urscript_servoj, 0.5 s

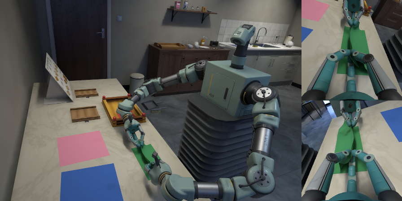R joints 54 37 -70 80 147 -63 71, 511 -46 42, -6 91 -40, 71 -24 -66, 0, tips 0 -9 148, 5 4 148, -6 5 149. L joints 49 39 -58 74 150 -81 73, 514 111 43, -10 -91 -40, -72 -21 66, 1, tips 0 4 148, 7 -8 148, -8 -7 148. Torso joints 339. Base. Camera 867 716 693, -42 -80 -43, -90 42 9
servoj([0.9426, 0.6536, -1.2218, 1.4002, 2.5611, -1.1075, 1.2335]) # right
rq_move(255) # right
set_thumb([0.000, -0.009, 0.148]) # right
set_index([0.005, 0.004, 0.148]) # right
set_middle([-0.006, 0.005, 0.149]) # right
servoj([0.8639, 0.6860, -1.0164, 1.2871, 2.6153, -1.4219, 1.2715]) # left
rq_move(253) # left
set_thumb([0.000, 0.004, 0.148]) # left
set_index([0.007, -0.008, 0.148]) # left
set_middle([-0.008, -0.007, 0.148]) # left
set_torso([0.339])
set_base([0.000, 0.000, 0.0000])

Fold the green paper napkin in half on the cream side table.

servoj([0.9974, 0.6298, -1.2934, 1.3395, 2.5573, -1.1138, 1.3862]) # right
set_thumb([0.000, 0.000, 0.143]) # right
set_index([-0.005, -0.003, 0.142]) # right
set_middle([0.005, -0.003, 0.142]) # right
servoj([0.9162, 0.6617, -1.0835, 1.2241, 2.5976, -1.4234, 1.4129]) # left
rq_move(255) # left
set_thumb([0.000, -0.006, 0.144]) # left
set_index([-0.002, 0.001, 0.142]) # left
set_middle([0.001, 0.001, 0.143]) # left
set_base([0.000, 0.000, 0.0002])
